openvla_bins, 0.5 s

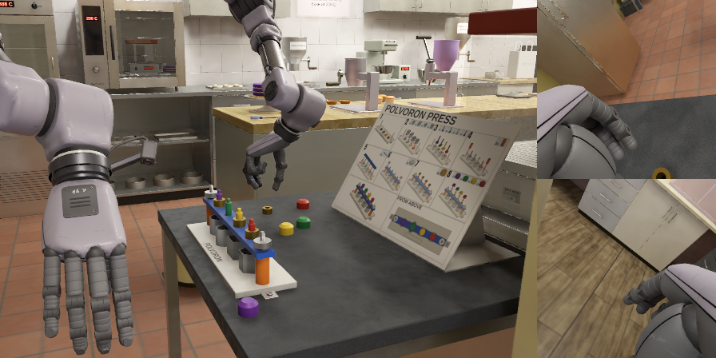R -171 139 548, 0 97 25, 36 24 -90, 96, tips 15 -12 123, 26 105 124, 5 106 125, -16 106 122, -40 102 103. L -5 11 1224, 0 97 25, 88 12 -46, 32, tips 15 -23 124, 23 -70 125, 5 -71 126, -11 -40 66, -27 -37 59. Base. Camera 397, 0 -97 -25

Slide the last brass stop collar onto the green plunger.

128 128 128 128 128 128 255 128 128 128 128 128 128 128 128 128 128 128 128 128 128 128 130 148 137 128 128 128 87 128 128 128 128 128 128 128 128 128 128 128 128 128 128 128 128 128 128
